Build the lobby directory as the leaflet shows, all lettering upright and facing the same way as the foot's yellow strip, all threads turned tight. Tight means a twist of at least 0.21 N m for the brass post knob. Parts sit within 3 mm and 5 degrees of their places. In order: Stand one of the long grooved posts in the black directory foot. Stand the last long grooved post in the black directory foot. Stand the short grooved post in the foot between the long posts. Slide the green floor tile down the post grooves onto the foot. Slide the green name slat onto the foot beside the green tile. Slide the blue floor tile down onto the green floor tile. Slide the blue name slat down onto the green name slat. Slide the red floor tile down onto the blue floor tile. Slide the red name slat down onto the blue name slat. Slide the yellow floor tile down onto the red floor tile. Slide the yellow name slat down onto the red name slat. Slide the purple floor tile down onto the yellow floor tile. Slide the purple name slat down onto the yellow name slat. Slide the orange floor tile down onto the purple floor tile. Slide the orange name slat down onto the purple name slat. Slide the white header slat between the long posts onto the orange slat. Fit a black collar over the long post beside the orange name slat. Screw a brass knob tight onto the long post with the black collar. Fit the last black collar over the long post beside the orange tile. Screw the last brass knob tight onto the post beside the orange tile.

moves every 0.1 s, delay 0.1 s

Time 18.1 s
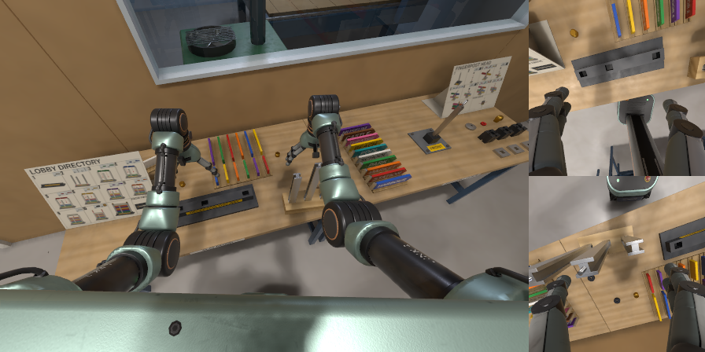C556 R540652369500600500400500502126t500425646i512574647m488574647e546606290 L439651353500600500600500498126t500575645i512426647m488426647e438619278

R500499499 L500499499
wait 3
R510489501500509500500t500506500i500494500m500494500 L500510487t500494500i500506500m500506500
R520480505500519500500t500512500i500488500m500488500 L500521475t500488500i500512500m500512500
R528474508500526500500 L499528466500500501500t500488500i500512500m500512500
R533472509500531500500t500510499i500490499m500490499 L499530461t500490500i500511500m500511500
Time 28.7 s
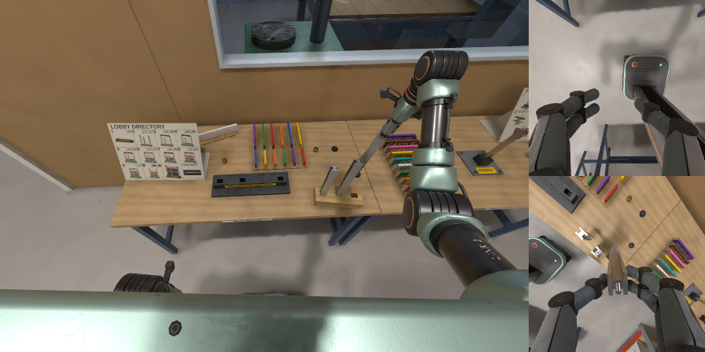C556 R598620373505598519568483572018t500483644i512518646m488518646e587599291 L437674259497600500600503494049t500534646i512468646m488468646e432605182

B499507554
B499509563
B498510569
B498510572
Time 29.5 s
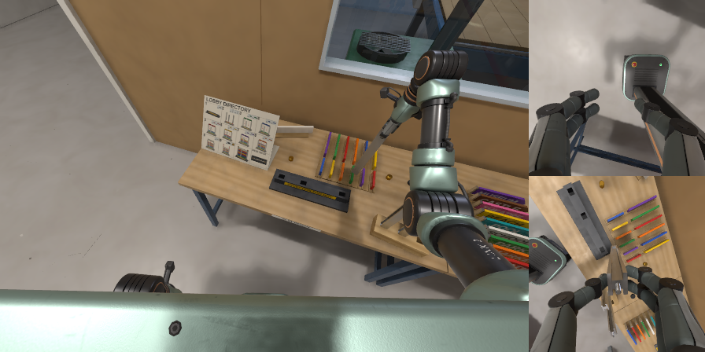C556 R598619373505598519568483572018t500483644i512518646m488517646e589600290 L437675259497600500600503494049t500534646i512468646m488468646e432605182

B498510573
B498509568
B499509562
B499508555
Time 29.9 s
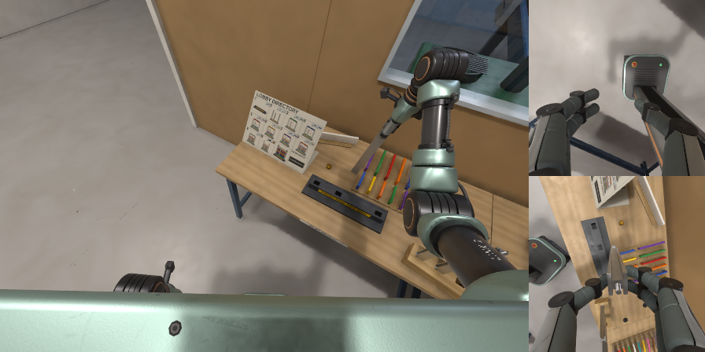C556 R598620373505598519568483572018t500483644i512518646m488517646e589600289 L437675259497600500600503494049t500534646i512468646m488468646e432605182

B499506546
B499505538
B500504528
B500502516
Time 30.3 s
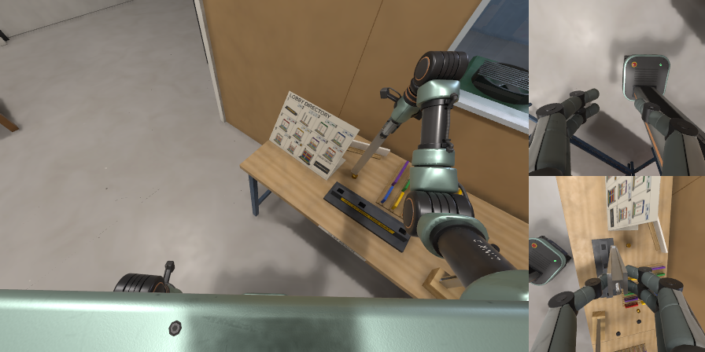C556 R598619373505598519568482572018t500483644i512518646m488517646e588600291 L437675259497600500600503494049t500534646i512468646m488468646e433605181

hold
hold
R501501498500500500500 B500500500
R500513499497500501500
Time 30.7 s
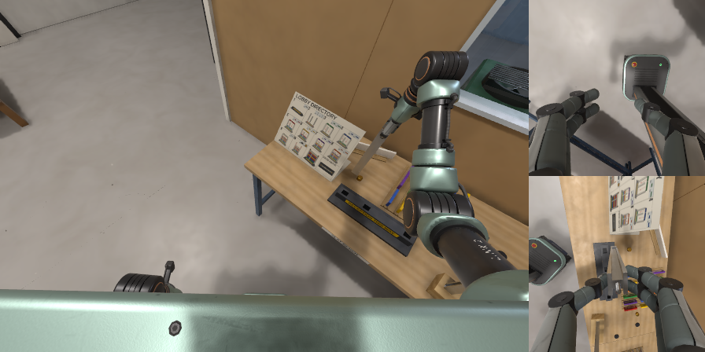C556 R598620373505598519568482572018t500483644i512518646m488517646e586600292 L437675259497600500600503494049t500534646i512468646m488468646e433605180

R498528499494500502500
R498539499491500502500
R499545499490500503500
R499537500492501502500
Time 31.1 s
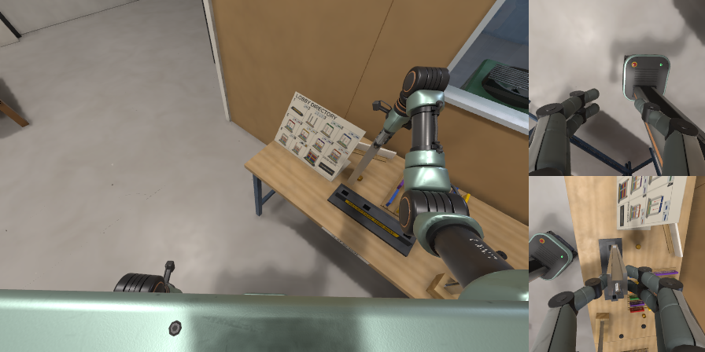C556 R598634373502600508568493573018t500482644i512518646m488517646e585600293 L437675259497600500600503494049t500534646i512468646m488468646e433605181

R500526498494501501500
R500512498497500501500
hold
hold
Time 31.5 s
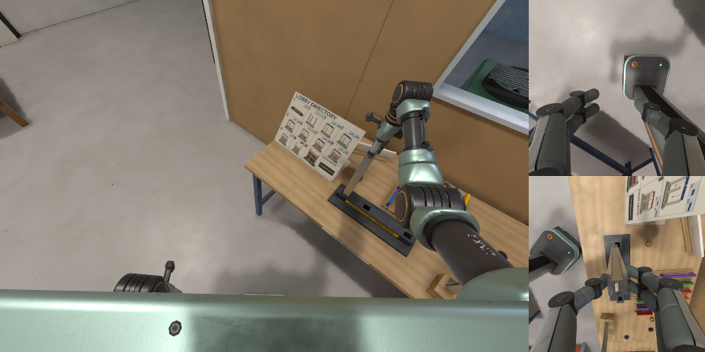C556 R598645372500600500569501573018t500482644i512518646m488517646e583598295 L437675259497600500600503494049t500534646i512468646m488468646e433605180

hold
hold
R499498499
hold
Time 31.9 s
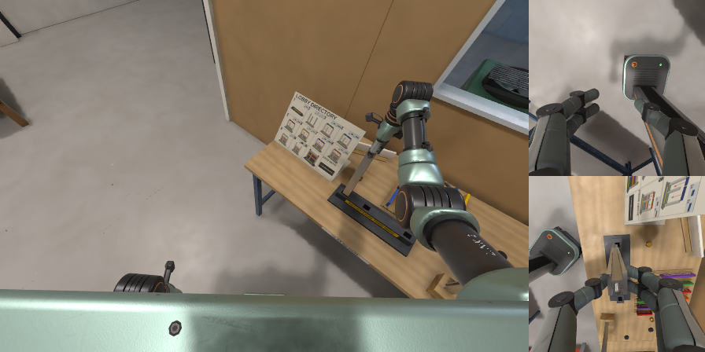C556 R598645372500600500568500573018t500482644i512518646m488517646e583598295 L437675259497600500600503494049t500534646i512468646m488468646e433605181

hold
R500499500
R500501502
R501502503500499500500
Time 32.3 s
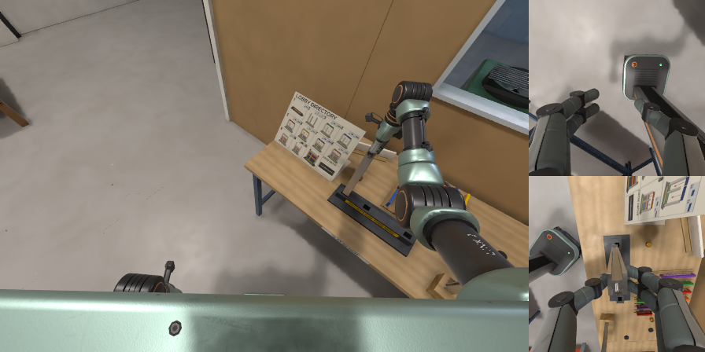C556 R598645373500600500569500573018t500482644i512518646m488517646e583598295 L437675259497600500600503494049t500534646i512468646m488468646e433605181

R501502503
R501502503
R500502502
R500502502
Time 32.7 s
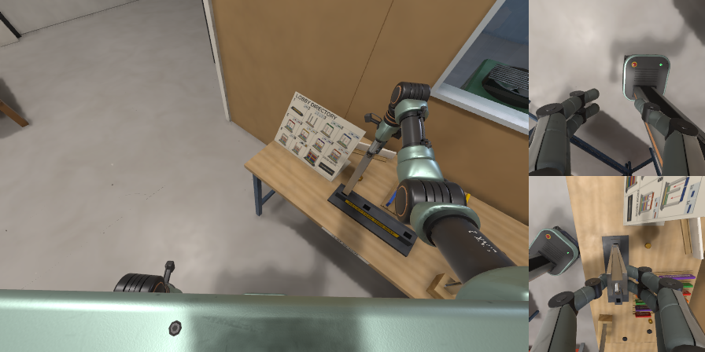C556 R599647375500600500568500573018t500482644i512518646m488517646e582596297 L437675259497600500600503494049t500534646i512468646m488468646e433605180

R501502502
hold
hold
hold
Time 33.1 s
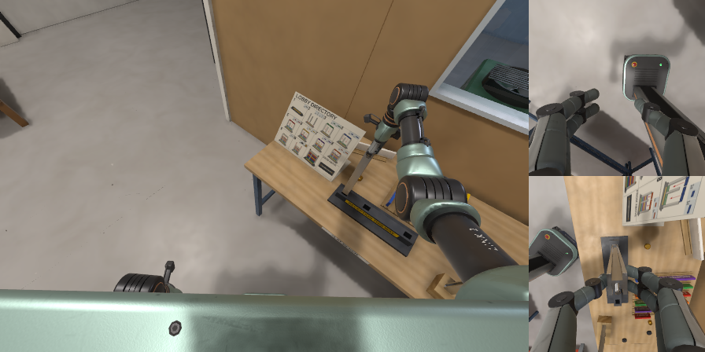C556 R599649376500600500568500573018t500482644i512518646m488517646e582594298 L437675259497600500600503494049t500534646i512468646m488468646e433605180

R499499498
R499501498
R499503499
R500504499
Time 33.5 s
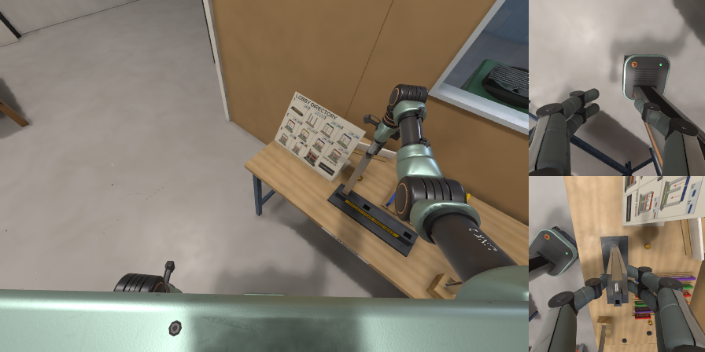C556 R599649376500600500568500573018t500482644i512518646m488517646e582595298 L437675259497600500600503494049t500534646i512468646m488468646e433605180

R500503499
hold
hold
Rt500521491i500481492m500480491
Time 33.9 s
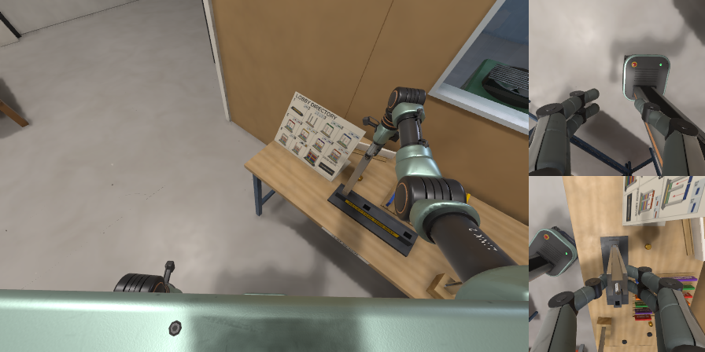C556 R599651376500600500568500573018t500482644i512518646m488517646e582595298 L437675259497600500600503494049t500534646i512468646m488468646e433605180

hold
R499499498
R498505497
R497511495
R497514494
R498512495
